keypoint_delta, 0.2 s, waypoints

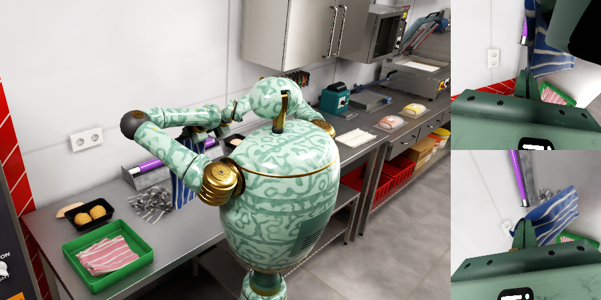R -65 686 1406, -55 67 49, 46 74 -50, 1. L -150 678 1332, -53 67 52, 45 74 -50, 3. Base. Camera 1105, 1 48 88, 100 -3 0

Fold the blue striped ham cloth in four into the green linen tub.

R499500502503503499499497503 L499500499502503497498497502 B500500500
